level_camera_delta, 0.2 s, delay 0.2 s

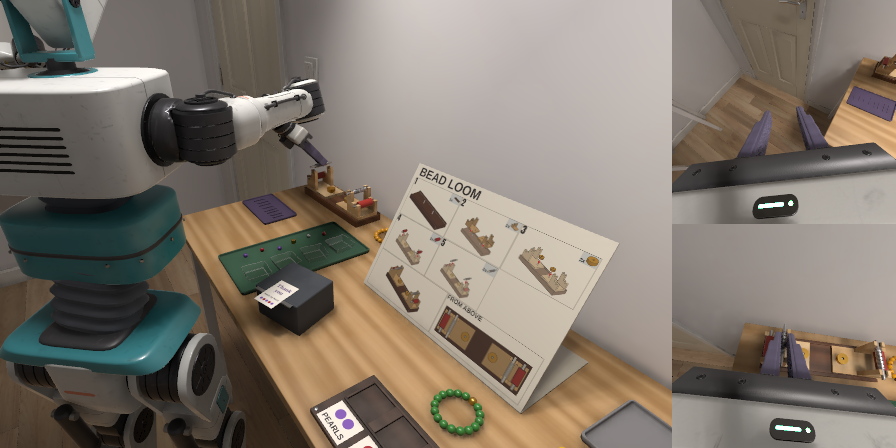R -59 460 1302, 56 75 36, 54 0 -84, 11. L -641 272 1204, 24 71 66, 94 0 -34, 46. Camera 586, -1 47 88, 100 2 0

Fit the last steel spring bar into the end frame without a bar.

R501506500500500500489 L500500500
